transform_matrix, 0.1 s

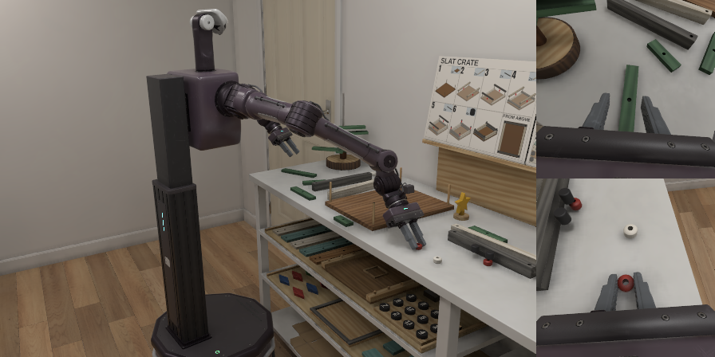R 319 -796 17, -8 -70 -71, -99 11 0, 22. L 494 69 95, 26 -66 -71, -93 -36 0, 44. Base. Camera -772 -1691 668, 51 80 -30, 83 -55 -4
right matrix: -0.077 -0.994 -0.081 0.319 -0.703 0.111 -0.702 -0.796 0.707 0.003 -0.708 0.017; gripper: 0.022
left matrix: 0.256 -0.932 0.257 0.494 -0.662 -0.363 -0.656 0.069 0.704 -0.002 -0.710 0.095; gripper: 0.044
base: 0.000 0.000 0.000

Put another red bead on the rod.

right matrix: -0.077 -0.994 -0.081 0.319 -0.702 0.112 -0.704 -0.796 0.708 0.002 -0.706 0.017; gripper: 0.000
left matrix: 0.228 -0.947 0.227 0.486 -0.674 -0.322 -0.665 0.071 0.703 -0.002 -0.711 0.075
